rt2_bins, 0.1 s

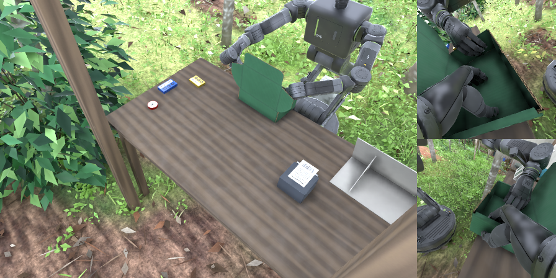R 561 -127 842, -37 4 -93, -10 99 9, 4, tips 15 40 122, 21 59 125, 4 59 124, -12 61 120, -28 63 109. L 594 49 818, -14 -5 -99, -8 100 -4, 74, tips 16 -1 124, 21 -90 125, 5 -90 124, -12 -91 122, -28 -93 108. Base. Camera 1619 612 1898, -44 -46 -77, -72 70 -1

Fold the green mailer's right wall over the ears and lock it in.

0 128 128 129 128 128 128 255 128 129 128 129 127 128 128 127 128 128 127 128 128 128 128 128 128 128 128 128 128 66 128 128 128 128 128 128 128 128 128 128 128 128 128 128 128 128 128 128
